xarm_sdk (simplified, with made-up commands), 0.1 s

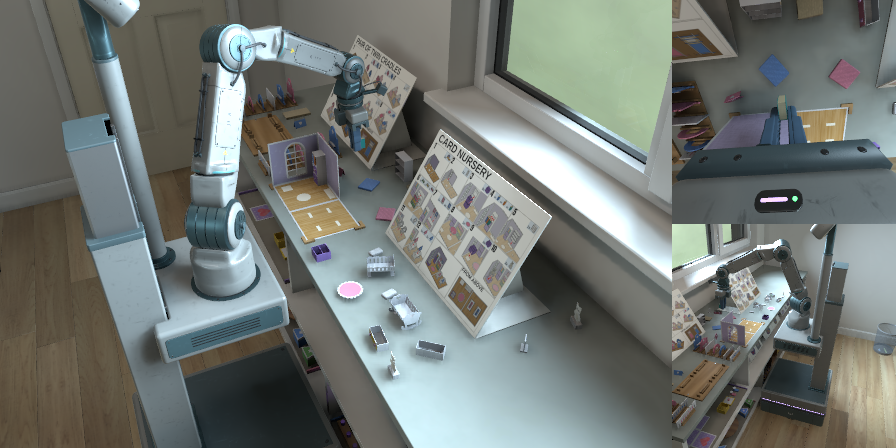R 501 219 873, 7 0 -100, -2 -100 0, 9. Base. Camera -110 -1229 1710, 29 77 -57, 92 -38 -5
arm.set_servo_cartesian([501.0, 219.4, 873.3, -179.9, -4.0, -1.0])
arm.set_gripper_position(73)
base.move(0.0, 0.0, 0.0)

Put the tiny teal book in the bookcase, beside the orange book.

arm.set_servo_cartesian([466.3, 244.3, 891.2, -180.0, -3.7, -1.0])
arm.set_gripper_position(60)
